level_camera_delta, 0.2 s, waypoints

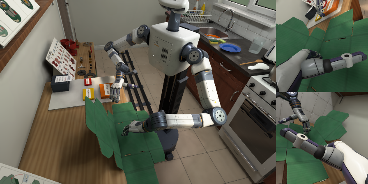R -81 734 808, 12 89 -45, -35 -39 -85, 65, tips 123 19 41, 21 107 124, 6 92 127, -12 100 122, -29 103 103. L 22 762 534, -10 99 -9, 85 4 -52, 74, tips 116 -7 65, 21 -100 125, 3 -93 125, -12 -100 122, -32 -102 104. Base. Camera 1654, 3 64 77, 100 -5 0

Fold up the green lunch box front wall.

R593535494494506515499t501500500i500502499m500500500r500501500l501501499 L489490479488526482499t500500500i500500500m500499500r500499500l500499499 B500500500
